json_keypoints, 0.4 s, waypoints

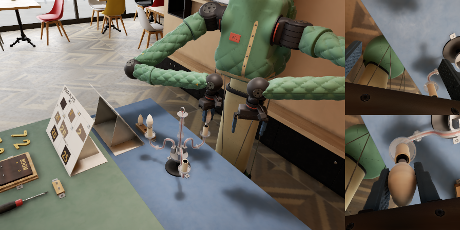R 466 11 260, 2 -1 -100, 90 -44 2, 33. L 566 252 352, 0 0 -100, 49 -87 0, 110. Base. Camera 1525 493 1028, -69 -46 -55, -58 81 5
{"right": {"points": [463.7, 12.0, 379.8, 441.8, 22.5, 259.3, 489.6, -0.7, 260.3]}, "left": {"points": [566.3, 251.8, 472.2, 598.4, 195.5, 352.1, 534.5, 308.7, 352.2]}, "base": [0.0, 0.0, 0.000]}

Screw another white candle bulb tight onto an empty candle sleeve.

{"right": {"points": [462.8, 12.7, 373.5, 444.5, 20.8, 252.8, 487.4, 0.5, 254.3]}, "left": {"points": [566.3, 251.7, 472.3, 598.4, 195.4, 352.2, 534.5, 308.6, 352.4]}}
